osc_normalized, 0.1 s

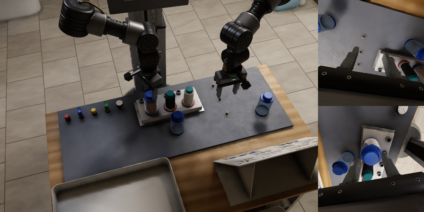R 487 -57 184, 0 0 -100, -89 -46 0, 50. L 560 242 200, 0 1 -100, 10 -99 -1, 58. Base. Camera 1305 -131 1200, -59 8 -81, 16 99 -3

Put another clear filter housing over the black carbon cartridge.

[0.002, -0.092, 0.022, 0.003, -0.004, 0.084, 0.31, 0.014, -0.140, -0.022, 0.000, 0.000, 0.000, -0.05, 0.000, 0.000, 0.000]
